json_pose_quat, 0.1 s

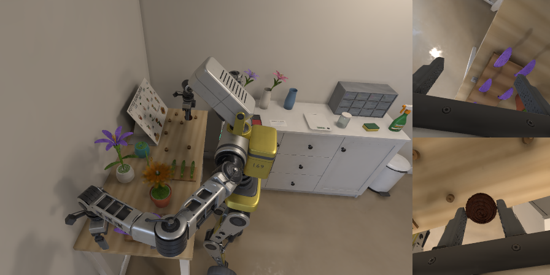R 372 -358 179, 1 -1 -100, 8 -100 1, 47. L 440 439 202, 0 0 -100, 39 -92 0, 110. Base. Camera 25 753 1031, 15 -73 -66, -97 -23 4
{"right": {"position": [0.372, -0.358, 0.179], "rotation": [0.004, 0.999, 0.041, 0.003], "gripper": 0.047}, "left": {"position": [0.440, 0.439, 0.202], "rotation": [0.002, -0.980, -0.197, 0.001], "gripper": 0.110}, "base": [0.000, 0.000, 0.000]}

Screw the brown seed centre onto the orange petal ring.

{"right": {"position": [0.369, -0.303, 0.193], "rotation": [0.001, 0.993, 0.118, -0.002], "gripper": 0.046}, "left": {"position": [0.440, 0.440, 0.202]}}
